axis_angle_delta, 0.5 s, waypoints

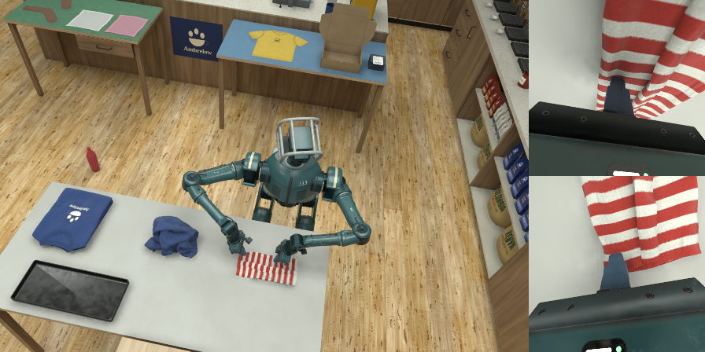R 414 -166 817, 1 38 -92, 100 -1 1, 0. L 415 0 817, 1 -38 -92, 100 1 0, 0. Base. Camera 1462 -2 2618, -66 -7 -75, -18 98 7

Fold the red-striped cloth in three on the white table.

right position: 0.1 -0.5 0.1; rotation: -0.16 0.67 -0.72 0.7; gripper: 1.5
left position: 0.0 0.0 -0.3; rotation: 0.70 0.71 -0.04 0.2
